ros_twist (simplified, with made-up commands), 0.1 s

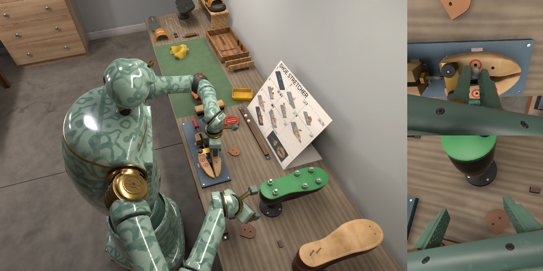R 474 -246 120, 50 29 -82, 50 -87 0, 84. L 410 47 82, 1 0 -100, -13 -99 0, 15. Base. Camera 292 -664 1015, 7 66 -75, 99 -15 -4

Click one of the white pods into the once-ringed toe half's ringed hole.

right_twist: {linear: {x: 0.000, y: 0.000, z: 0.000}, angular: {x: 0.00, y: 0.00, z: 0.00}}
right_gripper: {position: 0.084}
left_twist: {linear: {x: 0.006, y: -0.004, z: -0.018}, angular: {x: -0.01, y: 0.07, z: 0.00}}
left_gripper: {position: 0.000}
cmd_vel: {linear: {x: 0.000, y: 0.000}, angular: {z: 0.00}}
